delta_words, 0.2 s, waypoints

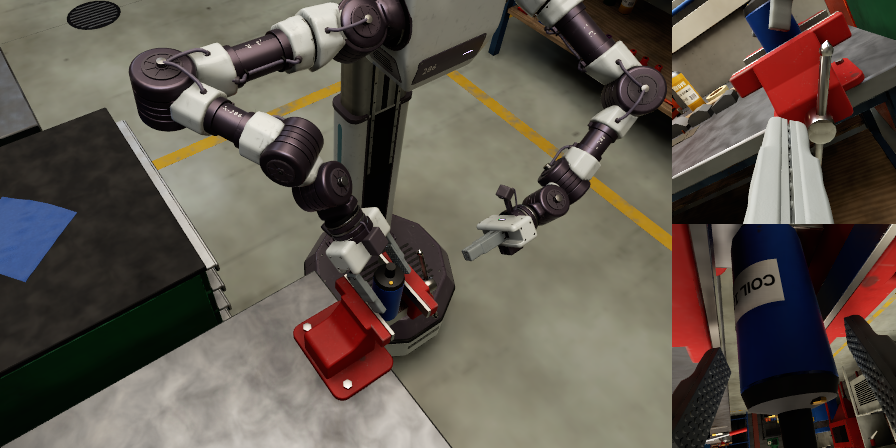R 102 803 476, 52 79 -33, 53 0 85, 81. L 251 852 572, -82 0 -57, -40 71 58, 0. Camera 950, 1 79 61, 100 -1 0

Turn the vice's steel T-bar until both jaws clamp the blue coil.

R left 3 up 5 away 2 tipaway 0 open 4 L left 3 near 3
